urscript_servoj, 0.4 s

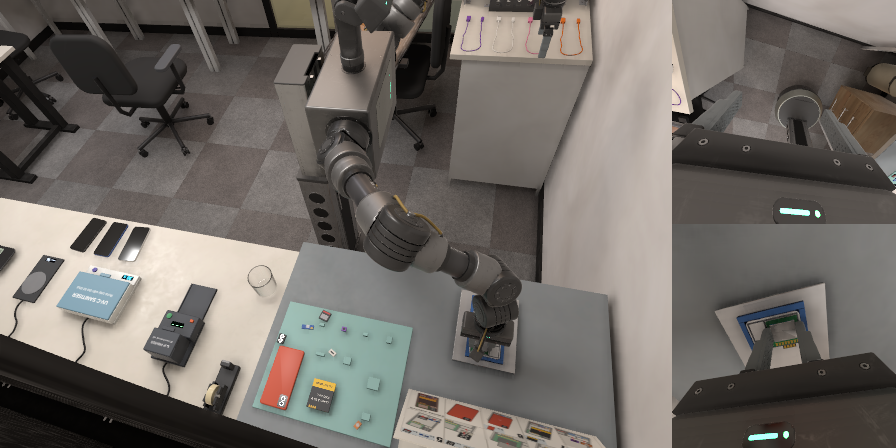R joints -51 127 16 90 -51 20 31, 478 -579 39, 0 -4 -100, -100 3 0, 32. L joints 139 23 -134 82 -77 46 137, 560 303 302, 0 0 -100, 0 -100 0, 110. Torso joints 719. Base. Camera 364 -984 1128, -26 52 -81, 96 25 -14
servoj([-0.8927, 2.2126, 0.2854, 1.5684, -0.8848, 0.3529, 0.5496]) # right
rq_move(181) # right
servoj([2.4194, 0.4086, -2.3391, 1.4387, -1.3503, 0.7959, 2.3845]) # left
rq_move(0) # left
set_torso([0.719])
set_base([0.000, 0.000, 0.0000])

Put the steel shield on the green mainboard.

servoj([-0.9496, 2.2156, 0.2955, 1.5414, -0.8502, 0.3469, 0.5500]) # right
rq_move(206) # right
servoj([2.4127, 0.3961, -2.3430, 1.4227, -1.3507, 0.8018, 2.3790]) # left
set_base([0.000, 0.000, -0.0003])
